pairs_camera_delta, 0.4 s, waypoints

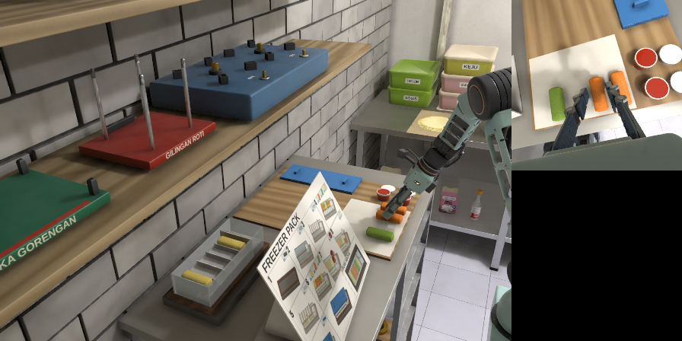R 421 119 1412, -39 68 62, 48 -42 77, 41. Base. Camera 825, -5 -89 -46

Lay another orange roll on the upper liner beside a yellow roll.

position x=+0 y=+6 z=+3 rotation rx=+0.1 ry=+0.1 rz=+0.0 | base forward=+0 left=+0 turn_left=+0.0
